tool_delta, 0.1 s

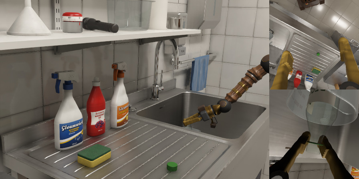R 290 543 1478, -84 52 19, -22 0 -98, 18. L 455 20 850, 0 100 0, 17 0 -98, 100. Camera 1357, 1 25 97, 100 -3 0

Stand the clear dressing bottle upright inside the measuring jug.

R510501505500500500482 L500500500
